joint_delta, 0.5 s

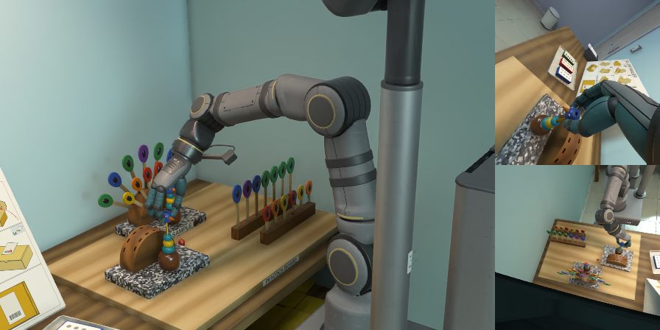R joints 14 7 8 102 42 69 -105, 456 65 160, 13 3 -99, 16 99 5, 18, tips 13 24 104, 18 55 105, 4 54 105. Torso joints 473. Base. Camera -407 950 717, 56 -75 -35, -81 -59 -2

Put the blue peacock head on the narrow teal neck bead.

R500506500513504486488485t500506499i499495498m500499500 B500500500
